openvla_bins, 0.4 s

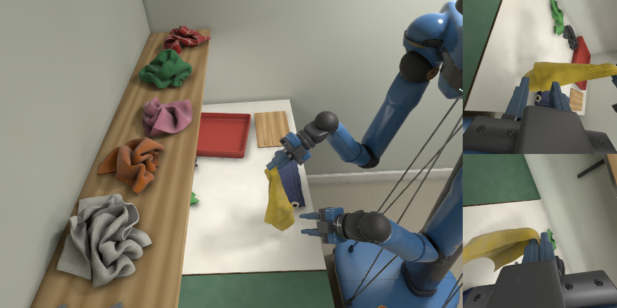R 131 44 1087, -76 64 10, -63 -69 -35, 5. L 225 210 1012, -59 12 80, -10 -99 8, 35. Base. Camera 1855, -8 -73 -68

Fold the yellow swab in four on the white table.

128 128 128 128 128 128 0 145 147 160 111 125 179 94 128 128 128
